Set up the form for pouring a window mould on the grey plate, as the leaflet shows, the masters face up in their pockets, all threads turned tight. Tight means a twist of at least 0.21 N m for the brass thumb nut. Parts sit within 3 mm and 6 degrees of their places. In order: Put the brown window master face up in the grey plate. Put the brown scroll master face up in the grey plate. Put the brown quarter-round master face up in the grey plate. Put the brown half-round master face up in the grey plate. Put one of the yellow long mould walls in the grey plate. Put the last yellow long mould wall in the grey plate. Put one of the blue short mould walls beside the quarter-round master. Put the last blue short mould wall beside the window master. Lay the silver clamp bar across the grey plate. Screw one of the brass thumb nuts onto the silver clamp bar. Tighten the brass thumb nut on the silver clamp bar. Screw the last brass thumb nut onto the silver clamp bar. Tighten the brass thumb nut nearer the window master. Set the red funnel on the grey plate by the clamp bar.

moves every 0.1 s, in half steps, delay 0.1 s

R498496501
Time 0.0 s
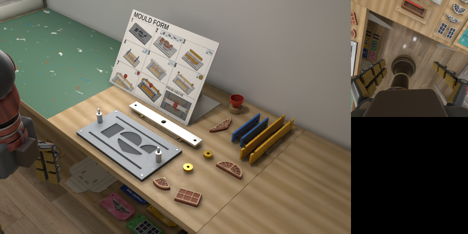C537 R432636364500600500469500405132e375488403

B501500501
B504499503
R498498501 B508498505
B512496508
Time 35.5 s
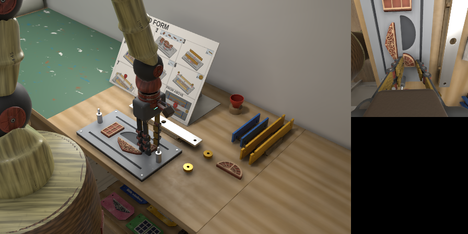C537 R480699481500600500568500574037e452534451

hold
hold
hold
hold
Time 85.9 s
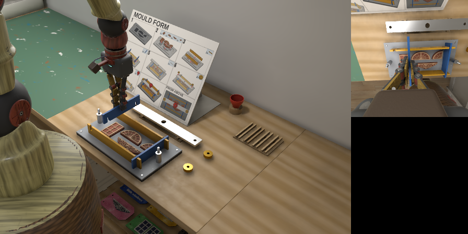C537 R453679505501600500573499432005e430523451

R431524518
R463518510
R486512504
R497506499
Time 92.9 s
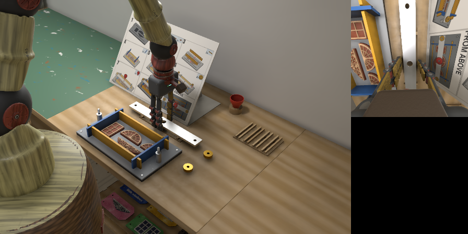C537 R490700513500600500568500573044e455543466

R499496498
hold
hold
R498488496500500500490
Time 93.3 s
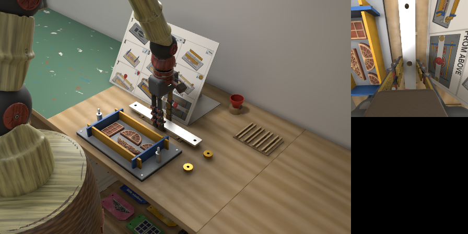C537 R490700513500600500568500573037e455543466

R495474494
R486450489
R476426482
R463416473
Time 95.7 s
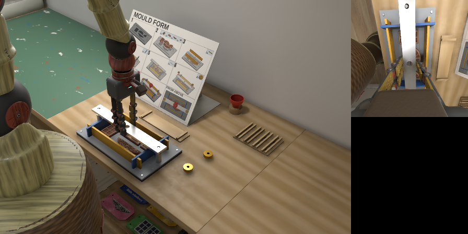C537 R461688491500600500568500573037e437526450

R499510498
R499504498
hold
hold
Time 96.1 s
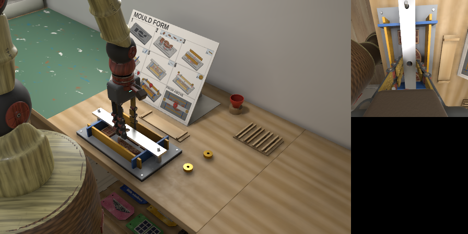C537 R461691491500600500568500573037e438528452

hold
R497498497500500500510
R497498497500500500509
hold
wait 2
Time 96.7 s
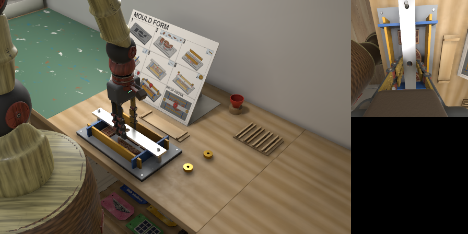C537 R461691491499600500568500573039e438528452

hold
hold
hold
R499486498
R501472497
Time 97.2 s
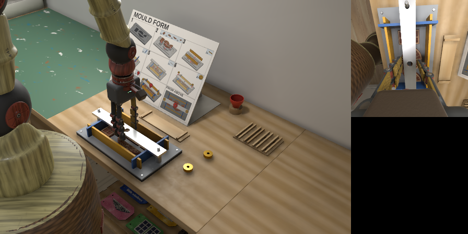C537 R461691491499600500568500573046e438528452

R511452491
R527442481
R550444466500504500500
R573456453500506500500
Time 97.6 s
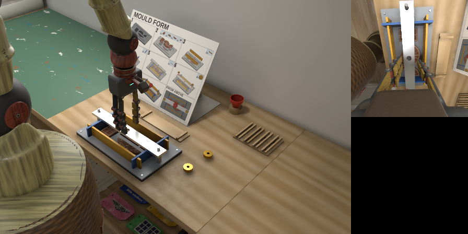C537 R464683489500600500568500573046e436523445

R589472444500506500500
R594484442499506498500
R594496437497508499500
R597504438497508499500
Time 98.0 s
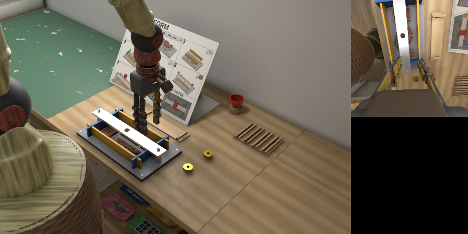C537 R482676477499600501571500570046e441520436

R593516440499506498500
R586532443498506496500
R569550453498506496500
R549560467
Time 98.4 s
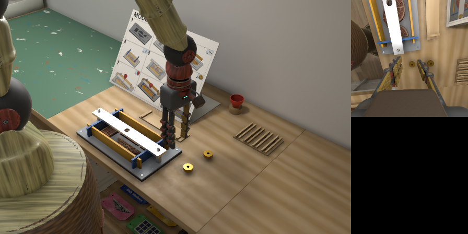C537 R502680465499600501575500566046e454524433

R524554480
R507538492
R499518498
hold
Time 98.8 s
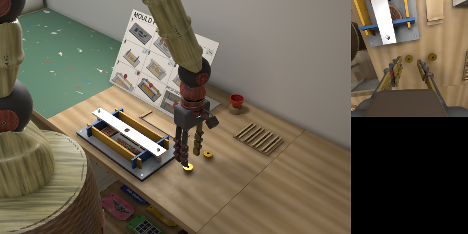C537 R510691460499600500576500565046e464532435

hold
R497510497
R496522495
R496530495
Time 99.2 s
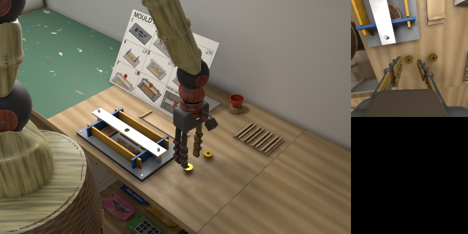C537 R509693460500600500576500565046e465533435

R498532496
R498526496
R498516496500500500472
R497506499
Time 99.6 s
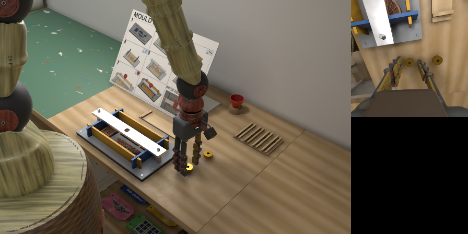C537 R509700460500600500576500565046e468537437

R497502499
hold
hold
hold
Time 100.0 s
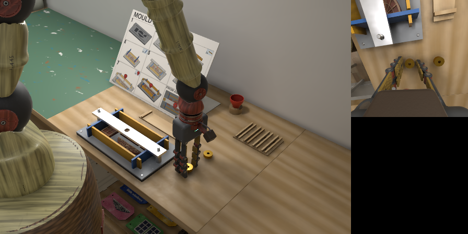C537 R509702460500600500576500565037e469538438

hold
hold
hold
R497484499500498500500
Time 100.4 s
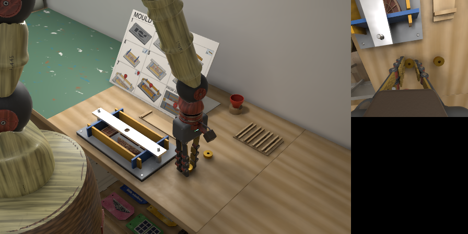C537 R509702460500600500576500565027e469538438

R494468501500494500500
R487440501502484499500
R479416503500470500500
R470406507500456500500
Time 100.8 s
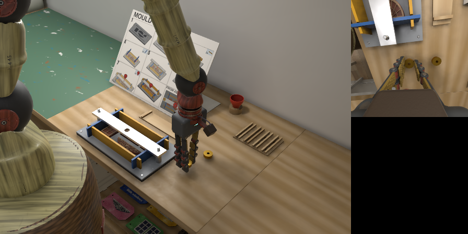C537 R508695460500600500572500570027e465534436

R463416510500444500500
R453444513499430503500
R449472514499420503500
R446494516501416502500
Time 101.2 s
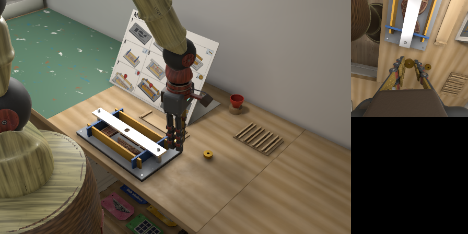C537 R500678462501600500537500593027e451522431

R445506514501418502500
R452516511501432502500
R466522507503450501500
R482518504503472501500
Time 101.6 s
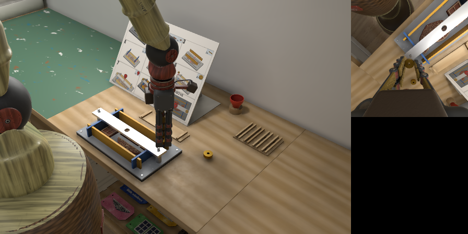C537 R489680466500600499479501598027e446522433

R493512499500490500500
R497504497500498500500
hold
hold
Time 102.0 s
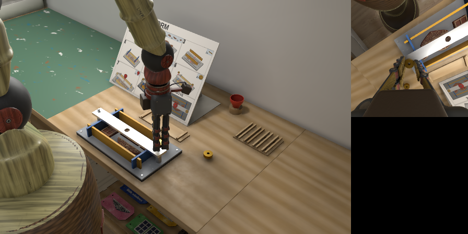C537 R487684467499600500467500594027e447523435

R499496498
hold
R499502498
R501506497
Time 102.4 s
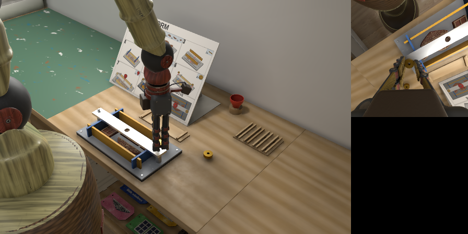C537 R487684467499600500467500594027e447523435

R503504497
R503500497
R502500499
R501500502
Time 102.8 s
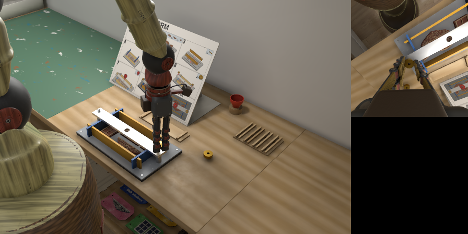C537 R487685467499600500467500594027e449524436

R499500503
R496500502
R496500500
R496498495
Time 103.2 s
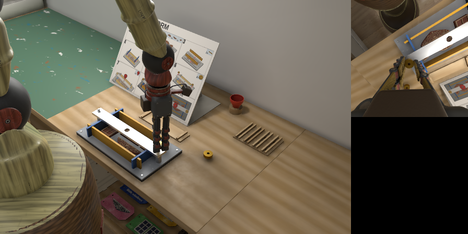C537 R487685467499600500467500594027e448524436

R498496495
R499496494
R503496497
R504498498
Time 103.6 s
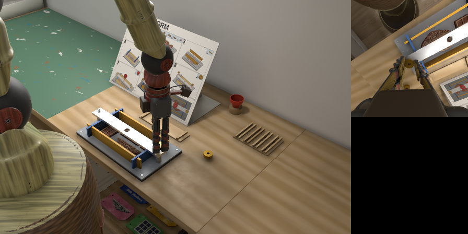C537 R487685466499600500467500594027e448524436

R502504499
R498508501
R498506501
hold
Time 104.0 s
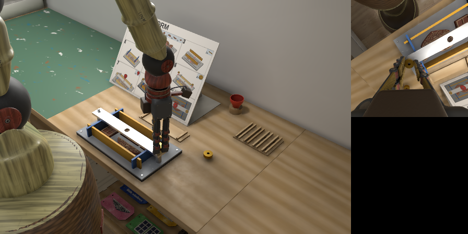C537 R487687467499600500467500594027e449525436

hold
R499502498499548498500
R499502498499598498500
R499502498499616498500
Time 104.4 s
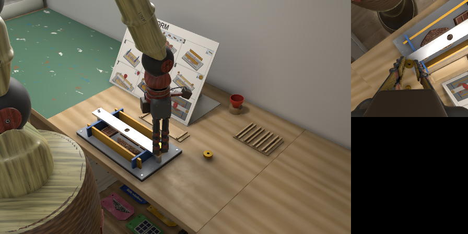C537 R487687467499600500480500598027e449525437

R499502498500616500500
R499502498500616500500
R499502498500618500500
R498500496500618500500
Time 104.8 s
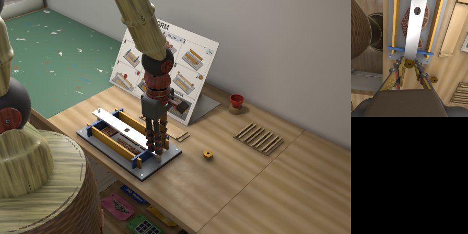C537 R487687466500600500562500579027e449525436

R498500496500618500500
R499500498498618501500
R497500499498618501500
R497500499500618500500
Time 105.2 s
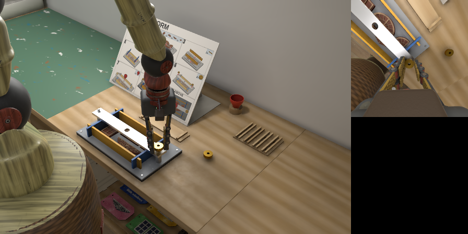C537 R487687466500600500600500502027e449525436

R497500499500618500500
R497500499500618500500
R497500499499616498500
R497500499499618498500
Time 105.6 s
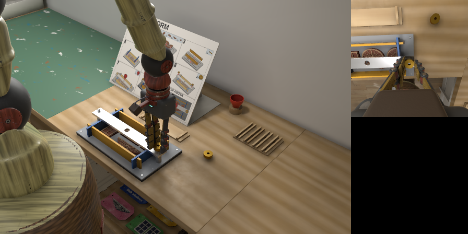C537 R487687466500600500566500424027e450525437

R497500499500618500500
R497500499500618500500
R497500499500618500500
R497500499500618500500
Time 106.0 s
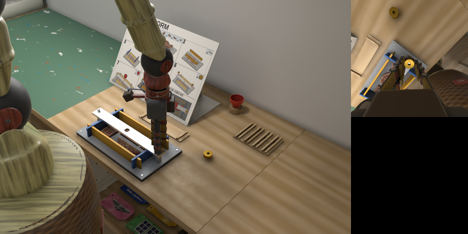C537 R487687466500600500484500401027e450525437

R497500499499618498500
R497500499499618498500
R497500499500618500500
R497500499500616500500
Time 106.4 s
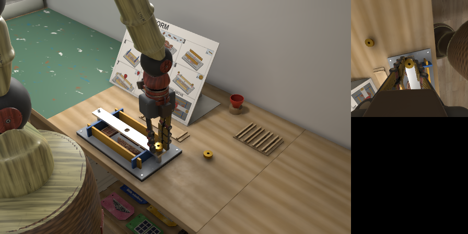C537 R487687466500600499414500449027e449525437

R499498498500616500500
R499498498500618500500
R499500498500610500510
R499500498500570500500
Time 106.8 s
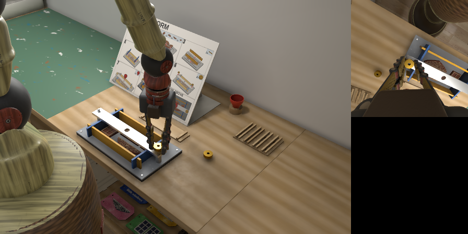C537 R487687466500600500406500534027e450525437

R499498498500528500500
hold
hold
R497498499500500500500
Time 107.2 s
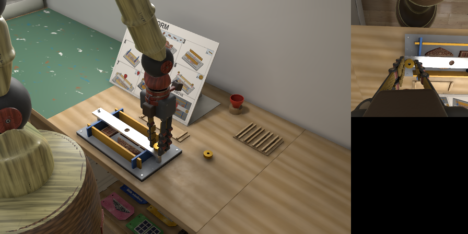C537 R487687467499600500422499562033e450525437

hold
hold
hold
R498496496500450500500
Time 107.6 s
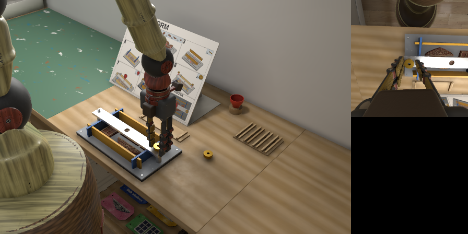C537 R487687467499600500422499563037e450525437

R498496496500402500500
R497496497502384499500
R497496497502382499500
R498496496500382500500
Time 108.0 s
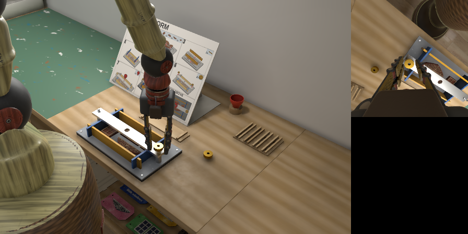C537 R486687466500600500400500498037e450525437

R499498498500382500500
R499498498500382500500
R498496496500382500500
R498496496500384500500
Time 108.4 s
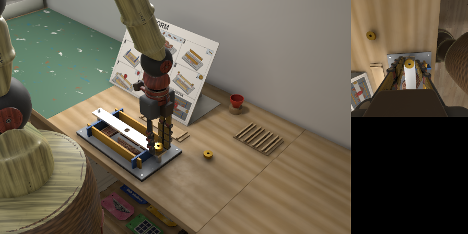C537 R487687466500600499439500421037e449525437

R499496498501384502500
R499498498501382502500
R499498498502382499500
R499496498502382499500
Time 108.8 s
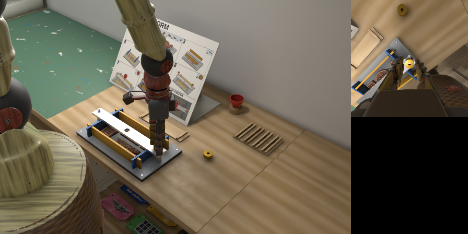C537 R487687466500600500523500403037e450525437

R499496498500382500500
R499496498500382500500
R499498498500382500500
R499496498500384500500
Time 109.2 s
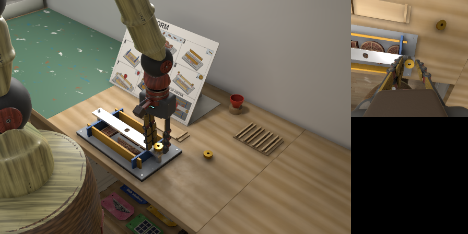C537 R487687466500600500590500457037e450525437

R499496498500384500500
R497496499502382499500
R497498499503382501500
R497498499500382500500
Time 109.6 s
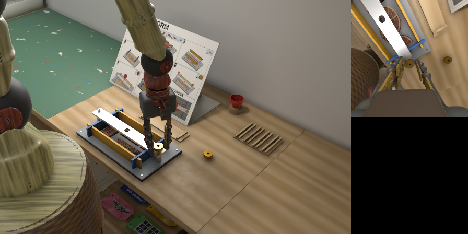C537 R487687466500600500591500542037e450525437

R499496498500382500500
R497496499500382500500
R499496498502384499500
R497496499502382499500
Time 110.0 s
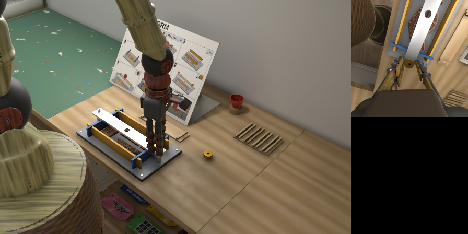C537 R487687467500600500524500597037e450525437

R497496497500390500482
R497498497500430500500
R499498498500472500500
hold
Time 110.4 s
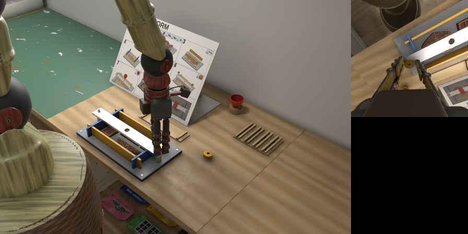C537 R487687467500600500461500592036e449525437

hold
hold
hold
hold
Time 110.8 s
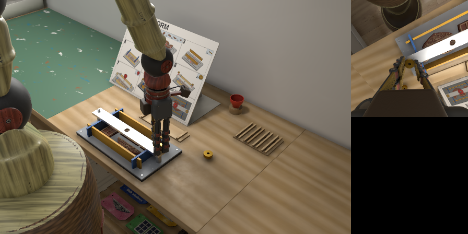C537 R487687466500600500460500591027e450525437

R497496499500550500500
R497496499500598500500
R499496498500616500500
R499496498500620500490
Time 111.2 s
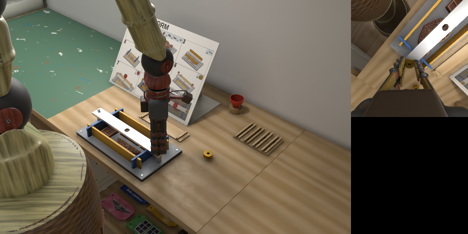C537 R487687466500600500505500600027e450525437

R499496498500620500500
R499496498500616500500
R499496498500616500500
R499496498500618500500
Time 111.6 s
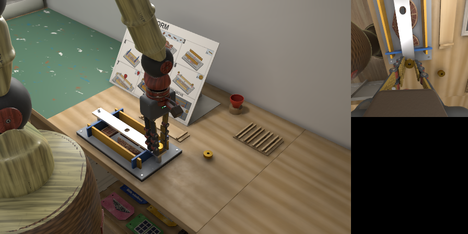C537 R487687466500600500581500559027e450525437

R499496498500618500500
R499496498498618501500
R499496498498618501500
R499496498500616500500
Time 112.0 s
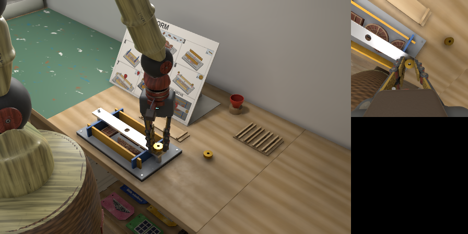C537 R487687466500600500597500474027e450525437

R499496498500616500500
R499496498499618498500
R499496498499618498500
R498496496500618500500
